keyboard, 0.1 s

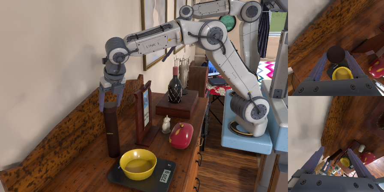R 58 196 1033, -62 75 -22, 78 62 -9, 80. L -144 324 707, -24 91 35, 83 0 56, 59. Camera 554, -1 38 93, 100 4 0

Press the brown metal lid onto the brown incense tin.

L> f2 x10
